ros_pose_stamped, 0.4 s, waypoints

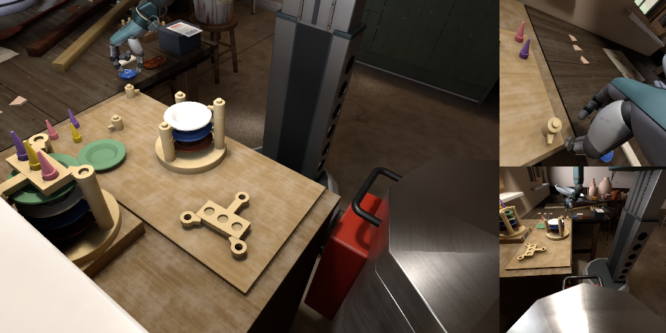R 394 -341 811, 5 5 -100, 60 -80 -1, 19, tips 15 23 124, 15 71 125, 7 43 74. Camera 912 448 1294, -60 -40 -70, -60 80 5
pose: {position: {x: 0.3942, y: -0.3405, z: 0.8106}, orientation: {x: -0.948, y: -0.317, z: -0.031, w: 0.014}}
gripper: {position: 0.0194}
thumb: {thumb_x: 0.0146, thumb_y: 0.0230, thumb_z: 0.1245}
index: {index_x: 0.0151, index_y: 0.0714, index_z: 0.1252}
middle: {middle_x: 0.0066, middle_y: 0.0435, middle_z: 0.0743}

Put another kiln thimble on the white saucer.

pose: {position: {x: 0.4153, y: -0.3306, z: 0.7661}, orientation: {x: -0.940, y: -0.338, z: -0.031, w: 0.015}}
gripper: {position: 0.0196}
thumb: {thumb_x: 0.0148, thumb_y: 0.0228, thumb_z: 0.1245}
index: {index_x: 0.0151, index_y: 0.0716, index_z: 0.1252}
middle: {middle_x: 0.0066, middle_y: 0.0437, middle_z: 0.0737}
